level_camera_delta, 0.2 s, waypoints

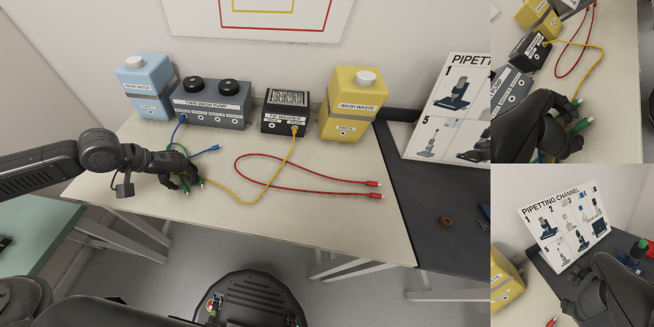R 440 271 223, -31 76 56, 93 13 34, 29, tips 15 25 124, 24 69 125, 6 69 125, -10 41 66, -22 39 60. L -197 462 277, 0 100 0, -87 0 -49, 29, tips 15 -24 124, 24 -69 125, 6 -68 125, -10 -40 66, -21 -39 59. Base. Head 12 46. Camera 484, -2 80 60, 100 3 0

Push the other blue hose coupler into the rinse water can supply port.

R500500500500500500499t500500500i500501500m500500500r500500500l501500499 L501504499500500500500t500500500m500500500r500500500l500500500 B500500500
